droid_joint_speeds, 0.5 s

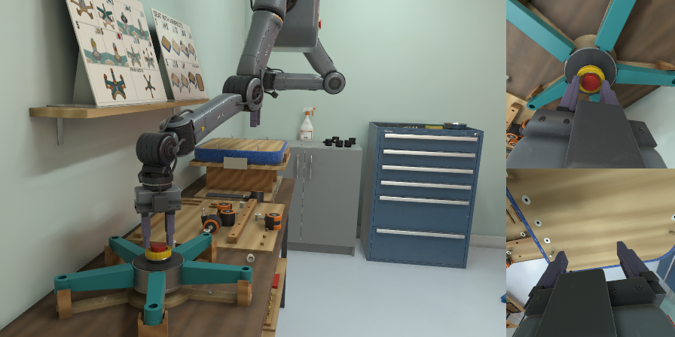R joints -43 16 -2 141 59 -102 -45, 170 -330 312, 0 0 -100, 0 -100 0, 94. L joints 10 17 65 56 7 -76 47, 238 690 129, 0 0 -100, 86 51 0, 40. Torso joints 661. Base. Camera -98 1544 474, 14 -97 -19, -99 -15 3

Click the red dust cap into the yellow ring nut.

[0.00, 0.00, 0.00, 0.00, 0.00, 0.00, 0.00, 0.00, 0.01, 0.01, 0.00, -0.05, 0.00, 0.04, 0.00, 1.00, 0.000, 0.000, 0.000, 0.000]
